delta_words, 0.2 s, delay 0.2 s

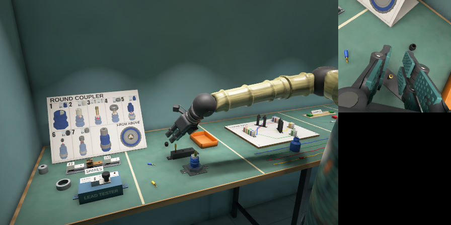R 12 389 884, -49 73 48, 70 0 71, 23. Camera 496, -1 31 95, 100 2 0

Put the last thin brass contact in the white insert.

R right 2 down 16 away 3 open 1
